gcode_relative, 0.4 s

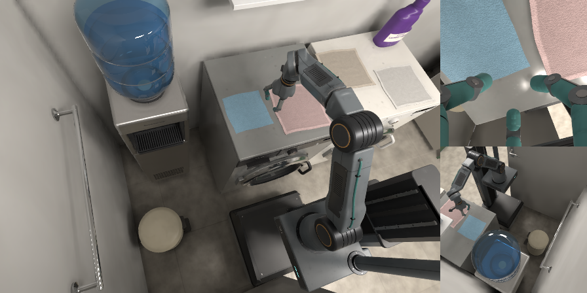R 64 -555 152, 0 1 -100, -62 78 1, 48, tips 0 -36 147, 26 15 147, -27 15 147. Camera 565 -108 1057, -21 -32 -92, -95 31 11

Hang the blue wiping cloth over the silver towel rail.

G91 G1 X0.7 Y-2.2 Z-69.1 A0.0 B0.0 C6.6 S26.8
M100 (thumb) 0.0 9.6 -3.3
M100 (index) -11.0 -6.5 -4.5
M100 (middle) 12.1 -6.5 -4.5
